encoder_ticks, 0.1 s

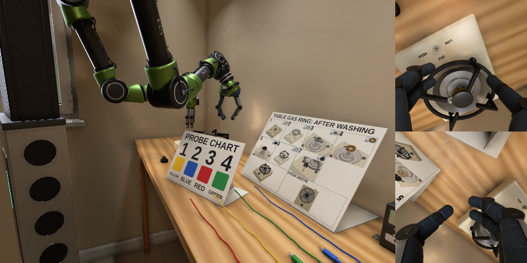R joints -15 15 102 -39 -103 -116, 556 -159 242, 0 2 -100, -46 89 1, 22, tips 0 -20 145, 12 19 147, -12 19 147. L joints -19 14 89 -39 -76 -124, 604 126 175, 9 8 -99, 80 59 12, 76, tips 0 47 145, 12 -46 147, -12 -46 146. Torso joints 838. Base. Camera -200 -732 359, 69 70 -19, 71 -70 1
1873,2218,3206,1602,880,731,22,0,-20,145,12,19,147,-12,19,147,1829,2210,3064,1605,1178,635,76,0,47,145,12,-46,147,-12,-46,146,838,0,0,2048

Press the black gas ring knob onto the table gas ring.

1794,2161,3220,1614,784,1104,23,0,-21,146,12,19,147,-12,20,147,1941,2173,3107,1656,1190,584,76,0,47,145,12,-46,147,-12,-46,146,838,0,0,2048
